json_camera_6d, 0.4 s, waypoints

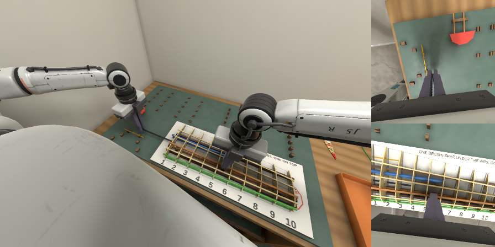R 142 148 445, -1 66 75, 90 33 -28, 0. L -210 20 581, 0 66 75, 42 -68 60, 6. Base. Head 34 49. Camera 505, 0 -66 -75
{"right": {"position": [0.142, 0.148, 0.445], "rotation": [0.428, -0.677, 0.599, 0.904, 0.328, -0.275], "gripper": 0.000}, "left": {"position": [-0.210, 0.020, 0.581], "rotation": [-0.907, -0.316, 0.278, 0.421, -0.683, 0.597], "gripper": 0.006}, "base": [0.000, 0.000, 0.000], "head": [0.598, 0.849]}

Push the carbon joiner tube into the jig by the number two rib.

{"right": {"position": [0.143, 0.151, 0.447], "rotation": [0.429, -0.675, 0.600, 0.903, 0.326, -0.279], "gripper": 0.000}, "left": {"position": [-0.203, 0.022, 0.579], "rotation": [-0.901, -0.322, 0.291, 0.434, -0.675, 0.596], "gripper": 0.000}, "base": [0.000, 0.000, 0.000], "head": [0.597, 0.849]}
